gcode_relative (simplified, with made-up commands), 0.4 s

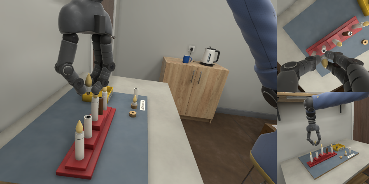R 839 48 1051, 0 0 -100, -66 -75 0, 6, tips 0 -15 177, 15 14 178, -15 13 178. Camera 738 410 1198, -5 -92 -38, -99 1 12

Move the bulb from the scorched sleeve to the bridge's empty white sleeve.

G91 G1 X-0.7 Y-1.6 Z-15.4 A0.0 B0.0 C0.0 S0.0
